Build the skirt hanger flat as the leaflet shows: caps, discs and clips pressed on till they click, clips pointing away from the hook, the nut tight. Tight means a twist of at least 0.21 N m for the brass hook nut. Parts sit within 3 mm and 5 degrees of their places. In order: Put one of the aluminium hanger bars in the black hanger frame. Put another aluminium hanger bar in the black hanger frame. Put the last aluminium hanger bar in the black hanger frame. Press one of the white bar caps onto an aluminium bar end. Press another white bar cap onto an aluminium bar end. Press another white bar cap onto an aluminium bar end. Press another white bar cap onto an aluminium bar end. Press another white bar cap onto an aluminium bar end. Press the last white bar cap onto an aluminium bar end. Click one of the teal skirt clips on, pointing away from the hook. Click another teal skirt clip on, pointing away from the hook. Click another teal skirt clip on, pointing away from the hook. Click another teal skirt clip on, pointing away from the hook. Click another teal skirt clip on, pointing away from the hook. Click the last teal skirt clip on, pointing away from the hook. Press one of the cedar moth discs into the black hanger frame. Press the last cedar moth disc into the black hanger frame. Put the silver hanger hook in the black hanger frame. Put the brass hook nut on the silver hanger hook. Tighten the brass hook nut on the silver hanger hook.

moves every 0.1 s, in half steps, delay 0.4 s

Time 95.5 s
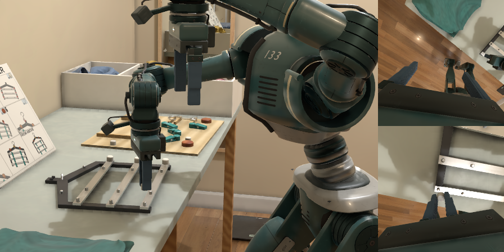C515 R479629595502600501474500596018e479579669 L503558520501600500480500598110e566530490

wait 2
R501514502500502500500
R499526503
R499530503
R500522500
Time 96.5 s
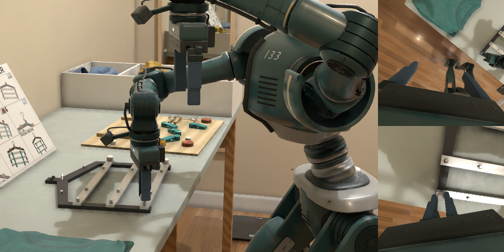C515 R479636594502600500474500597018e479582668 L503558520501600500480500598110e566530490

R500520500
hold
R500512500
R500504500
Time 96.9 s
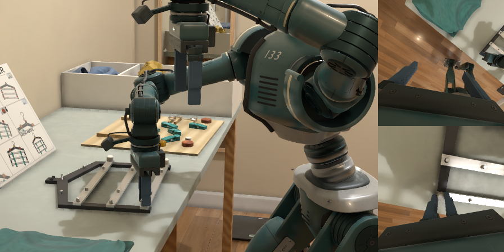C515 R479638594502600500474500597018e480583668 L503558520501600500480500598110e566530490

R500496500
R500488500
R500486500
hold
hold
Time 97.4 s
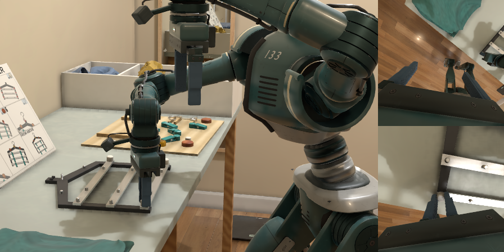C515 R479639594501600500474500597018e480584668 L503558520501600500480500598110e566530490

hold
hold
R500504500
R500508500500500500511
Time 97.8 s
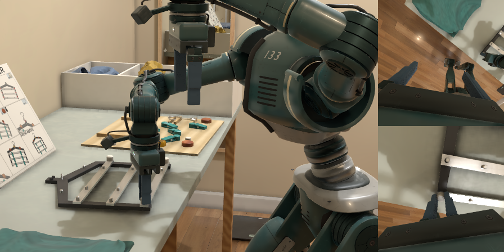C515 R479637594502600500474500597018e480583668 L503558520501600500480500598110e566530490

R500508500
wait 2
R500500500
R500490500e496486501
R501476502e495482504
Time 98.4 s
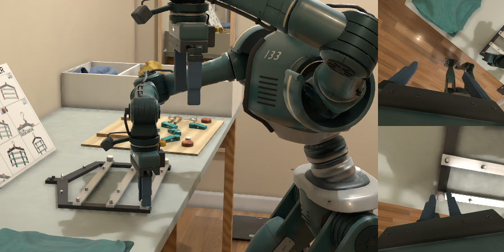C515 R479638594502600500474501597029e480584668 L503558520501600500480500598110e566530490

R502462510500498500500
R503458520500494500505
R507468540500490500500
R512484560500484500500
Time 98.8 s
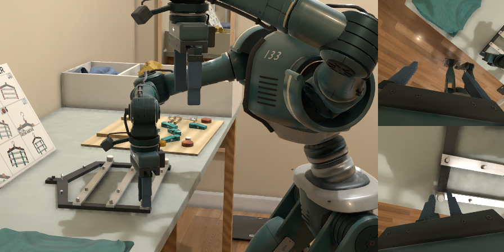C515 R479638594502600500474501597029e480583668 L503558520501600500480500598110e566530490

R515496586502476499500
R517500602502470499500
R519502613500466500500
R522502616500462500500e531486617
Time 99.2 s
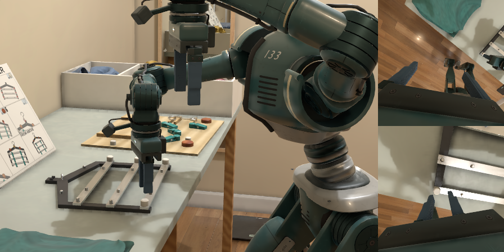C515 R480630598502600500471501596034e479579672 L503558519501600500480500598110e566530490

R523502617502460499500
R520502616502460499500
R520502616502460499500
R520502616502460499500
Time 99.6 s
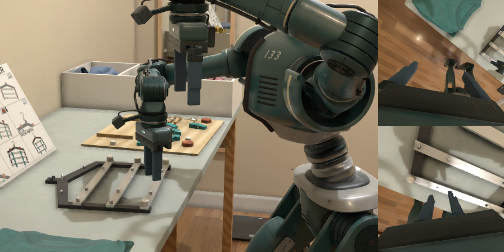C515 R483629618501600500452501588034e481579692 L503558520501600500480500598110e566530490

R522502616502460499500
R522502616502462499500
R520500614502462499500
R520500614502460499500
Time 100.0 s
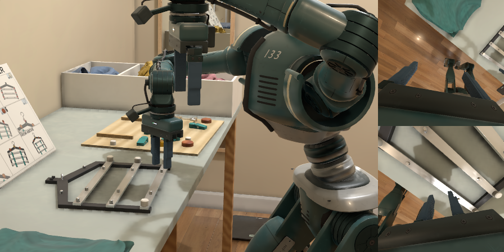C515 R488629642501600500429501571034e492575716 L503558520501600500480500598110e566530489

R522502614500460500500
R522502616500460500500
R522502616502460499500
R520502614502460499500e625460519
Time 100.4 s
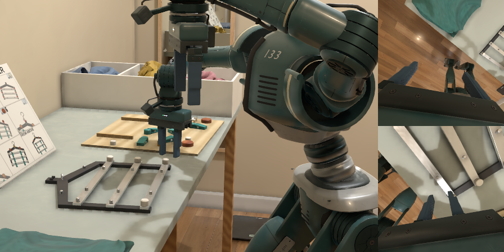C515 R493629666501600501413501548034e513569737 L503558520501600500480500598110e566530489

R520502614502460499500e618468507
R520500614500460500500
R520500614500460500500
R520502614500460500500
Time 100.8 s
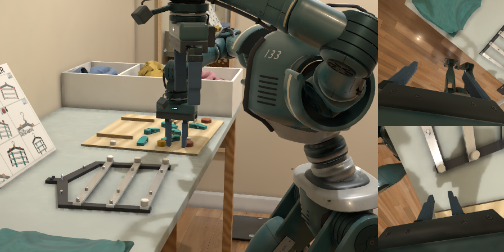C515 R498629691501600501402500522034e541560749 L503558520501600500480500598110e566530489

R518502609502462499500
R517502601502466499500e549488488
R514502582500470500500e535496491
R511502562500476500500e523496493
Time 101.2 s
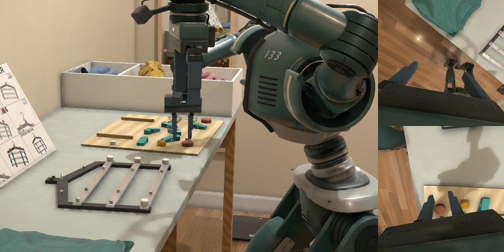C515 R502629715500600501400500494034e564552749 L503558520501600500480500598110e566530490

R505506537500484500500e507498497
R502510516502492499500
hold
R501502502
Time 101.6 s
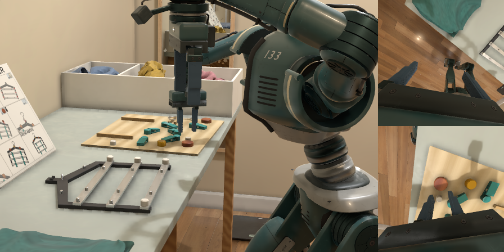C515 R506629735500600501405501470034e575549746 L503558520501600500480500598110e566530490

hold
hold
hold
R500518500
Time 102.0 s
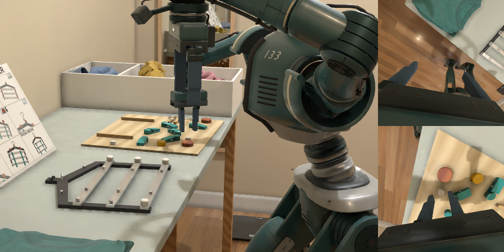C515 R507631740501600501407501463034e575549746 L503558520501600500480500598110e566530490

R502536499
R502540499
R500532500
hold
R500506500
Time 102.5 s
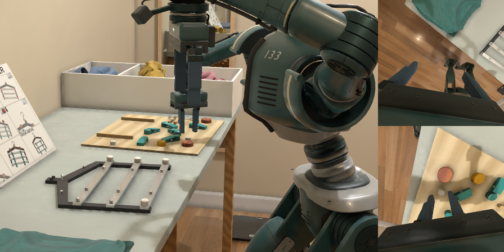C515 R507633741501600502407501463034e575549746 L503558519501600500480500598110e566530490

R500500500
R500500500500500500475
hold
hold
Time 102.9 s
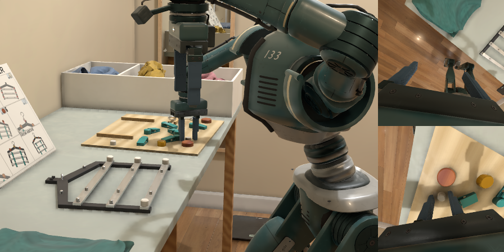C515 R507639741501600502407501463034e572549747 L503558520501600500480500598110e566530490

hold
hold
hold
R500494500
R500484500
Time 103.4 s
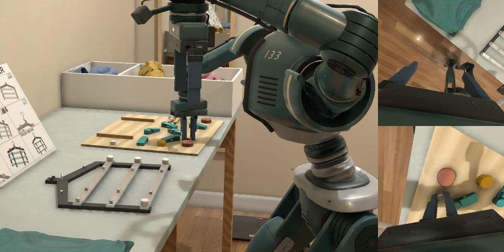C515 R507639741501600502407501463018e572549747 L503558520501600500480500598110e566530490

R499470498
R500456496e519500495
R497456486
R491468471
R485486450
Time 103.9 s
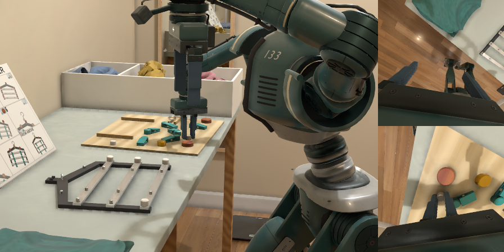C515 R507636741501600502407501463018e573549747 L503558520501600500480500598110e566530490

R478494431
R472498414
R469500401
R466500393
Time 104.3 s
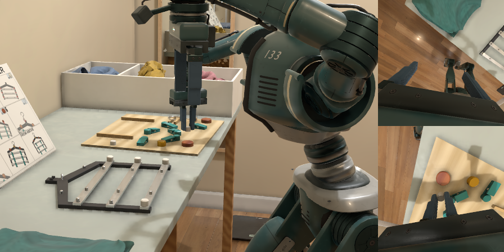C515 R506629737500600501407501463018e575549746 L503558520501600500480500598110e566530490

R465498389
R465498389
R465498389
R463498390
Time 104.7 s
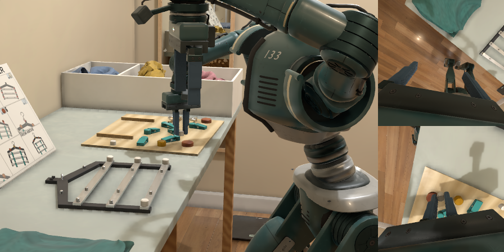C515 R500629718501600501407501463018e565551749 L503558520501600500480500598110e566530490

R463498390
R463500390e377542457
R465500389e377534442
R465498389
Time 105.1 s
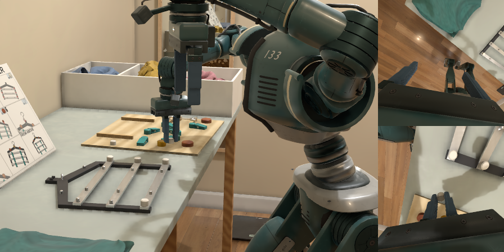C515 R493628697501600501407502463018e543559749 L503558520501600500480500598110e566530490

R465498389
R465498389
R464498387
R464498387
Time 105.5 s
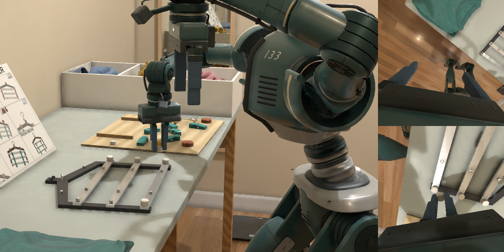C515 R484629671502600501407502463018e517568740 L503558520501600500480500598110e566530490

R464498387
R464500387
R465500389
R463498390
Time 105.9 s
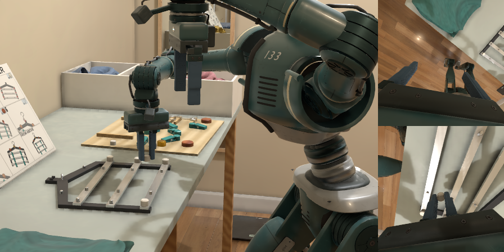C515 R476629648502600501407502463018e496573722 L503558520501600500480500598110e566530490

R463498390e469496390
R465498396e478492397
R469500407
R475502424
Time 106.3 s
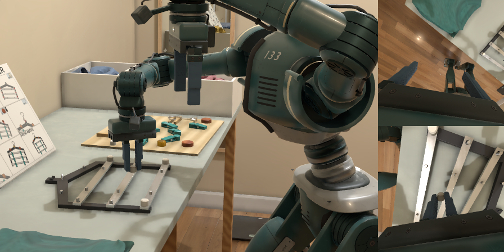C515 R469629625502600501407503463018e483576700 L503558520501600500480500598110e566530490

R481504443
R486508463
R490514480498500501500
R495514493
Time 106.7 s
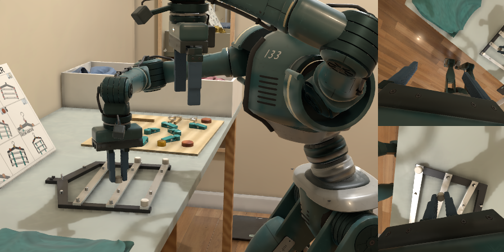C515 R462629604502600501407503463018e478575678 L503558519501600500480500598110e566530490

hold
R500502500
hold
hold
